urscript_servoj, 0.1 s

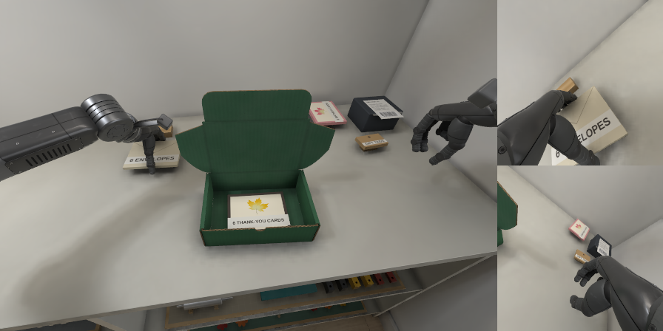R joints 101 76 -71 107 82 -79 26, 497 -374 972, -5 0 -100, 99 10 -5, 25, tips 15 27 124, 24 67 125, 6 66 126, -10 40 66, -21 39 60. L joints 99 49 -95 90 61 -60 53, 633 267 841, 0 0 -100, -100 -6 0, 96, tips 15 15 122, 21 -110 122, 4 -106 124, -13 -106 121, -28 -102 103. Torso joints 188. Base. Head 0 36. Camera 158 -1 1273, 71 0 -71, 0 -100 0
servoj([1.7591, 1.3214, -1.2448, 1.8715, 1.4276, -1.3707, 0.4511]) # right
rq_move(188) # right
set_thumb([0.015, 0.027, 0.124]) # right
set_index([0.024, 0.067, 0.125]) # right
set_middle([0.006, 0.066, 0.126]) # right
set_ring([-0.010, 0.040, 0.066]) # right
set_little([-0.021, 0.039, 0.060]) # right
servoj([1.7349, 0.8570, -1.6566, 1.5681, 1.0705, -1.0517, 0.9309]) # left
rq_move(0) # left
set_thumb([0.015, 0.015, 0.122]) # left
set_index([0.021, -0.110, 0.122]) # left
set_middle([0.004, -0.106, 0.124]) # left
set_ring([-0.013, -0.106, 0.121]) # left
set_little([-0.028, -0.102, 0.103]) # left
set_torso([0.188])
set_base([0.000, 0.000, 0.0000])
set_head([-0.0012, 0.6299])

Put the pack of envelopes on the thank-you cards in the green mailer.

servoj([1.7596, 1.3226, -1.2443, 1.8727, 1.4280, -1.3710, 0.4513]) # right
servoj([1.7758, 0.8654, -1.6324, 1.5882, 1.1039, -1.1050, 0.9125]) # left
rq_move(7) # left
set_thumb([0.015, 0.002, 0.125]) # left
set_index([0.021, -0.099, 0.125]) # left
set_middle([0.004, -0.104, 0.124]) # left
set_ring([-0.013, -0.100, 0.122]) # left
set_head([0.0007, 0.6291])
